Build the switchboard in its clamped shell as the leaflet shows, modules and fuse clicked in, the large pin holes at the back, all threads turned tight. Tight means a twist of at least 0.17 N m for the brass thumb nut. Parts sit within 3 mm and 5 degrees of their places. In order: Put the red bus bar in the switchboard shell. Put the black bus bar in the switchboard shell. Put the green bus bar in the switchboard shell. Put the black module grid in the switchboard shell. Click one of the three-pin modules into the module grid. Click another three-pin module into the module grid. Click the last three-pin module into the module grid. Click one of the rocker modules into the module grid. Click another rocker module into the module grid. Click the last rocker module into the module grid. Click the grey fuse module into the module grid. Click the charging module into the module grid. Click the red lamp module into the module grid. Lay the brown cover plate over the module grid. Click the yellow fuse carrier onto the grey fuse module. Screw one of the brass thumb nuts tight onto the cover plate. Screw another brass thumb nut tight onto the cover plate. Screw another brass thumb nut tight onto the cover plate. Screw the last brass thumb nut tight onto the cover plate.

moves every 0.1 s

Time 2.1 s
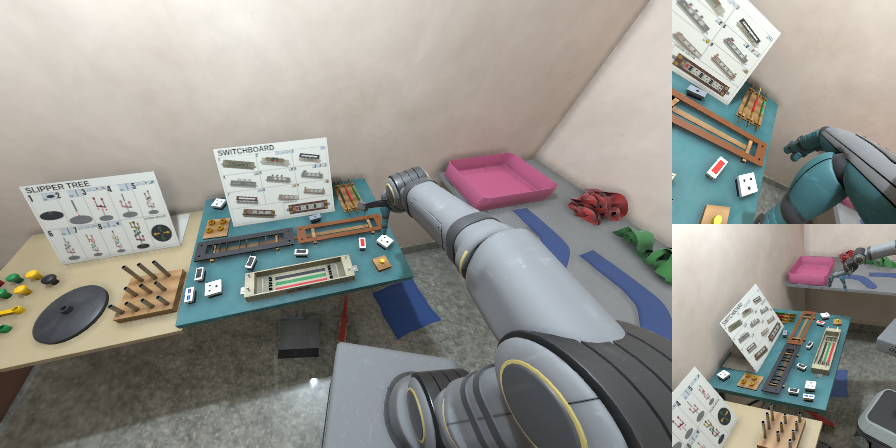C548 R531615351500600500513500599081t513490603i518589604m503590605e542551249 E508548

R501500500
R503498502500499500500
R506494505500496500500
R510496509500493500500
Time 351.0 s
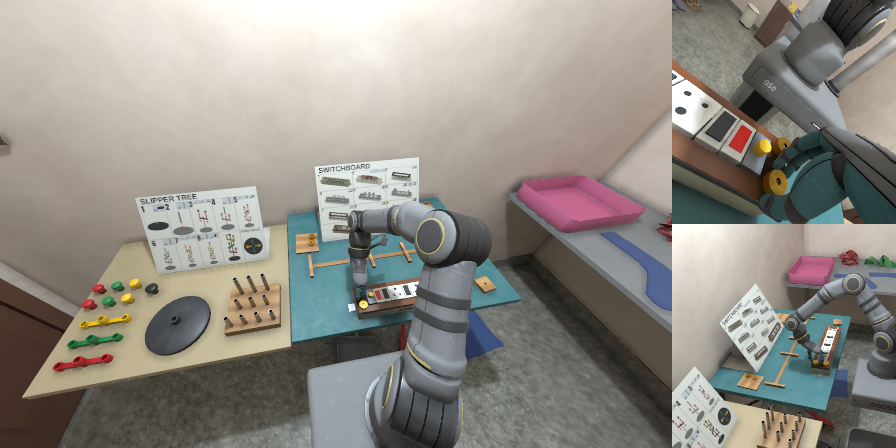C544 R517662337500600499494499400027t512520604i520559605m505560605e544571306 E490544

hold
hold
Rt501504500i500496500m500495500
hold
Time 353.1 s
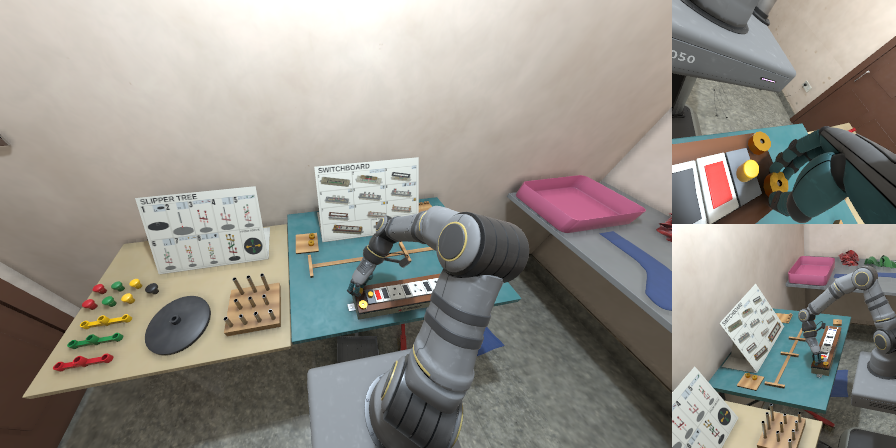C544 R517662336500600499421500438015t506527603i521551605m505556606e548565297 E490544

Rt514524490
hold
Rt515524489i497490496m499483492
R498500503t512519493i498492497m499487494
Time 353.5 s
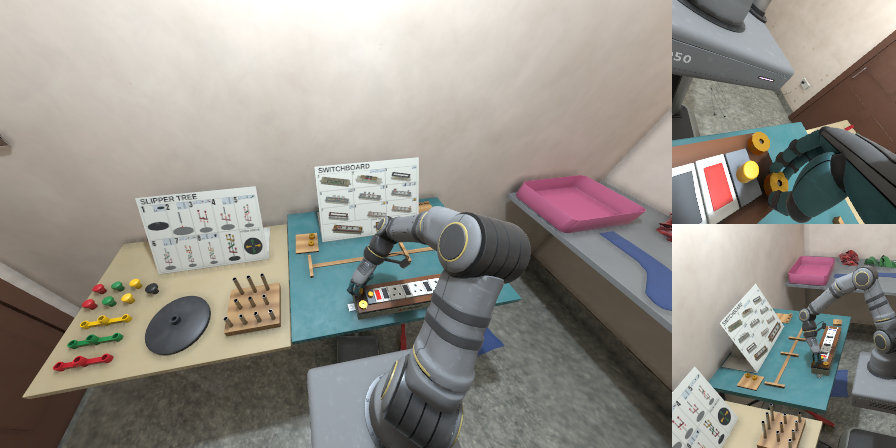C544 R517662336500600499421499439015t507527603i521551605m505556606e548565297 E490544

Rt504507498i499497499m500495498
Rt499499500i499500500m501500500
Rt499499500i499501500m501502500
Rt500498500i499502500m500502500
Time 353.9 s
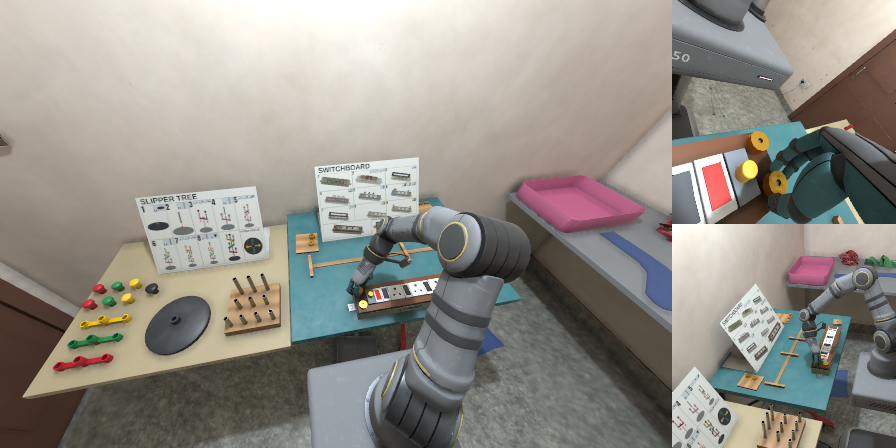C544 R517662336500600499420500439019t506525603i522554605m505557606e548565297 E490544

Rt500498500i499501500m500502500
Rt501495500i500503499m500504500
Rt504495501i499504500m500502500
Rt505496501i499504500
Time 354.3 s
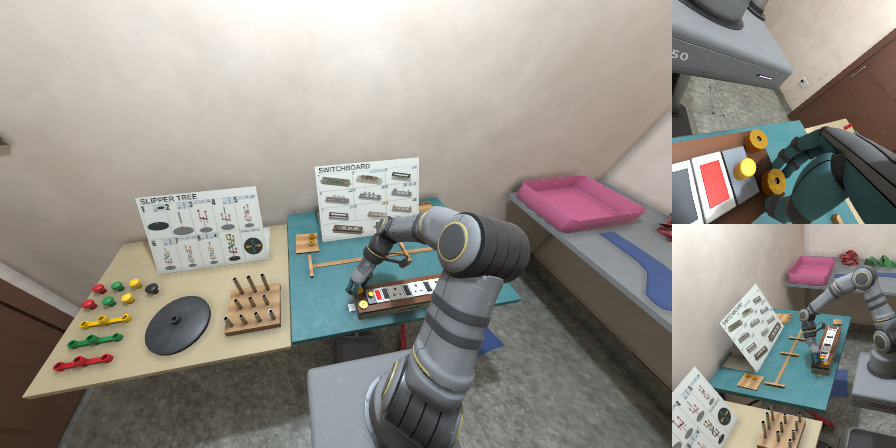C544 R517662337500600499420500440027t508521604i521558605m505560606e549565297 E490544

Rt505498501m500499500
R500499500500499500500i499500500
R500499500500491500500
R500499500500479500500
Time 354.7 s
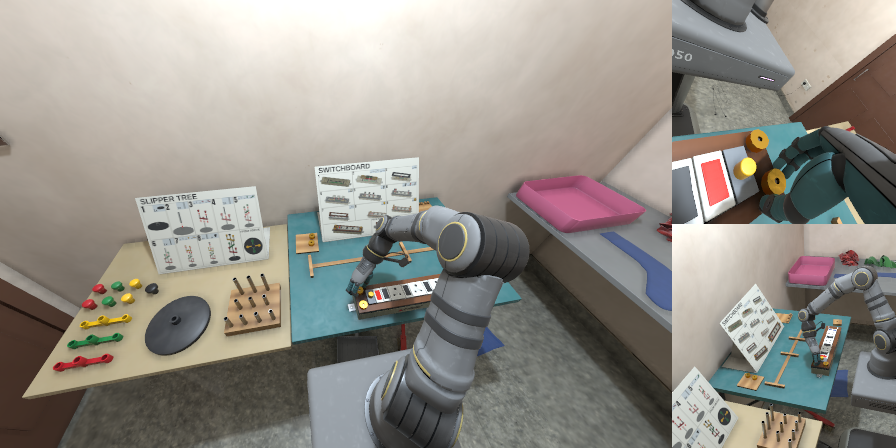C544 R517662337500600500424500435028t512519604i520559605m505559606e548565297 E490544

R500500500500460500500
R500500500500447500500
R500500501500448500500
R500500501499459500500t501503500i500498500m500496499
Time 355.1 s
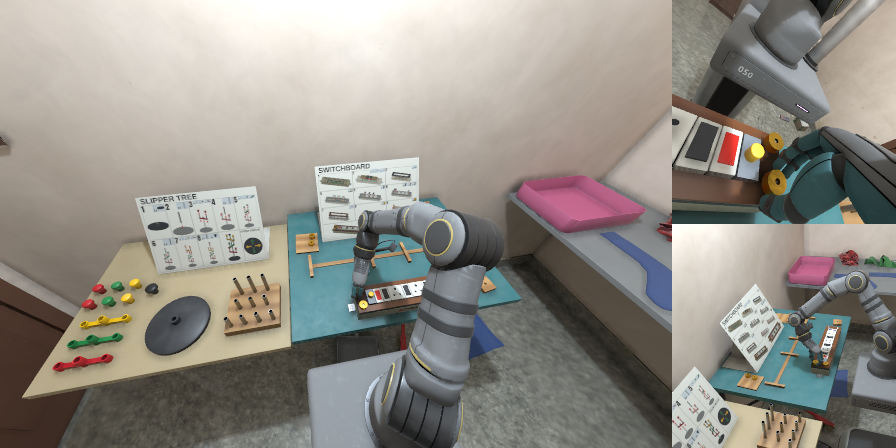C544 R517662336500600500469500405028t512519604i520559605m505559606e546569303 E490544

R501500501499475500500t501505500i500496500m500494499
hold
Rt500504500i500496500m499500500
Rt500504500i500501500m500501500
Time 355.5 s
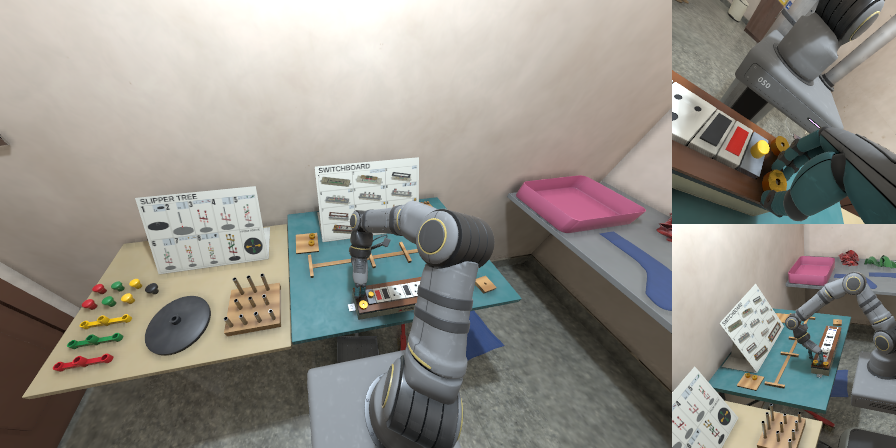C544 R517662337500600499484499401021t513524605i520556605m505557605e545571306 E490544

Rt501509498i500496499m500495498
Rt502518494i499491497m500489496
Ri499490497
R500499500500502500500t501518494i499489497m500488496
R500499500500508500500
R500499500501517500500
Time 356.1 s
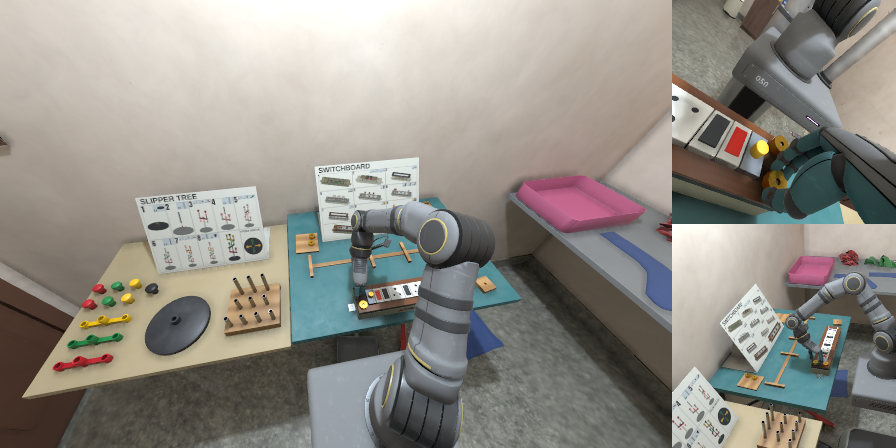C544 R517662337500600499479499402017t514526604i521554605m506555605e545570305 E490544

R500500500501530500500
R500500500500541500500
R500499501500547500500t503519492
R499499501500548500500t505522491m498486494
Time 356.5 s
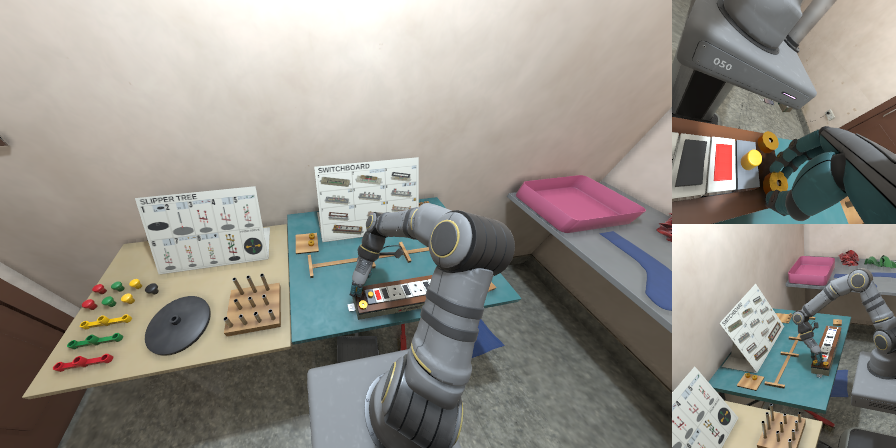C544 R517662336500600499438500421016t508526604i521552605m507557606e547568301 E490544

R499499502500542500500t508525490i497491497m498484493
R499499502500534500500t510525489m498482492
R499499502500521500500i497490496
R499499503500511500500t513524489
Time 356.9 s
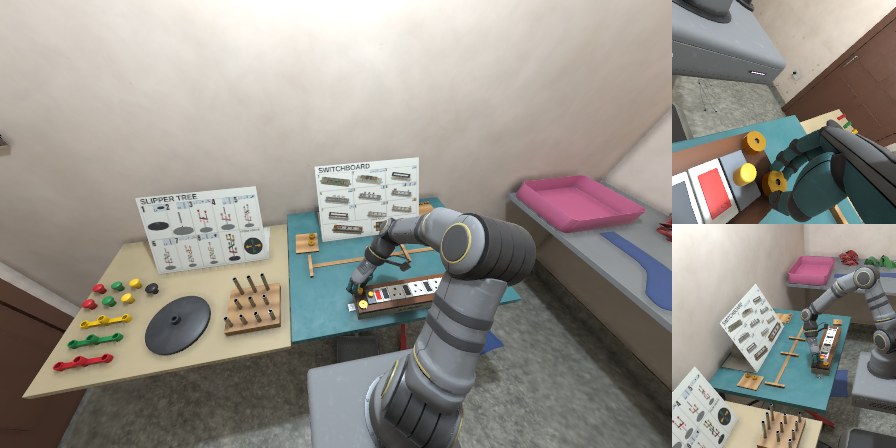C544 R517662336500600499415500448014t506527603i521553605m506554605e549564296 E490544

Rt514524490i497488495m498485493
hold
hold
Rt507513496i498493498m500493497
